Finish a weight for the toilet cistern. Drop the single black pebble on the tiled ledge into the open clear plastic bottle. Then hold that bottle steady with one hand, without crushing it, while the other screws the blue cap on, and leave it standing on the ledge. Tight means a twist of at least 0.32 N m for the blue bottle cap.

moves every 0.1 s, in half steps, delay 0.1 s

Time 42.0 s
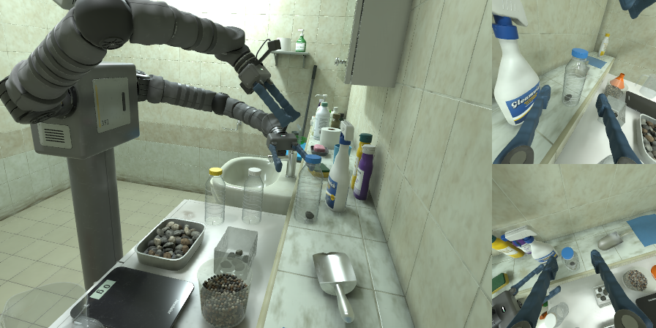C520 R530540447566569471461500408070e433490402 L542580472522529407403500477096e474552596

hold
hold
hold
hold
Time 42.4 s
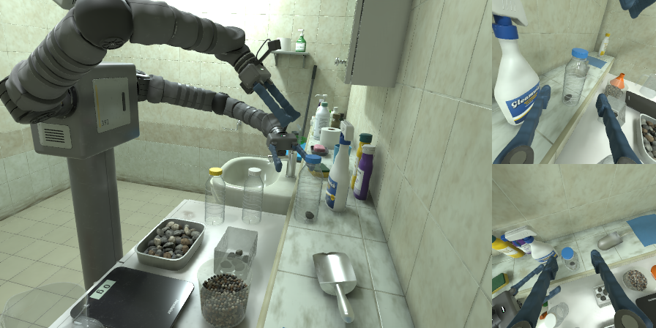C520 R530540447566569471461500408070e433490402 L542580472522529407403500477096e474552596

hold
hold
hold
hold
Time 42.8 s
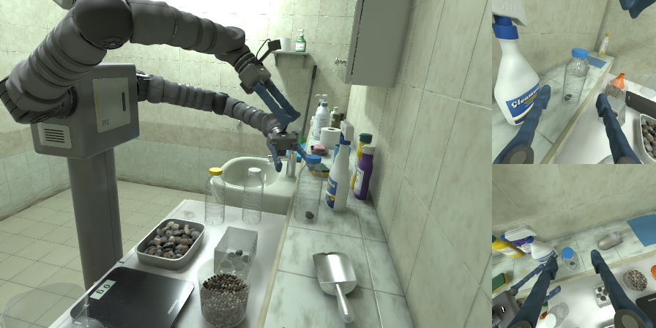C520 R530540447566569471461500408070e433490402 L542580472522529407403500477096e474552596

done
